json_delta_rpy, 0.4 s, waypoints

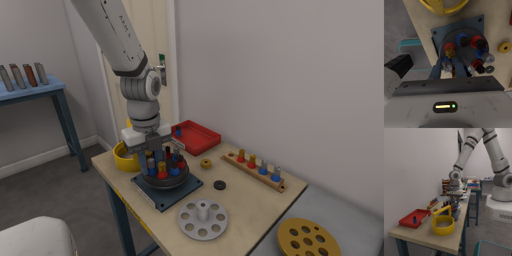R 378 248 885, 1 0 -100, 100 1 1, 31. Base. Camera 227 -193 1243, 47 74 -47, 84 -54 -1

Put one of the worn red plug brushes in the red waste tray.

{"arm": {"position": {"x": 13.2, "y": -3.1, "z": 86.6}, "rotation": {"roll": -0.1, "pitch": 0.4, "yaw": -4.7}}, "base": {"forward": -0.1, "left": 0.0, "turn_left": 0.0}}
